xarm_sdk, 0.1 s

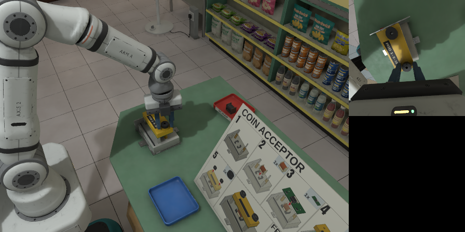R 486 -2 104, 0 0 -100, 95 -30 0, 32. Base. Camera 195 -640 807, 33 64 -69, 87 -49 -4
arm.set_servo_cartesian([486.0, -2.3, 103.6, 179.9, 0.0, 72.5])
arm.set_gripper_position(244)
base.move(0.0, 0.0, 0.0)

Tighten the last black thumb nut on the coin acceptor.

arm.set_servo_cartesian([485.6, -2.5, 104.5, 179.7, 0.2, 100.0])
base.move(0.1, 0.0, 0.0)
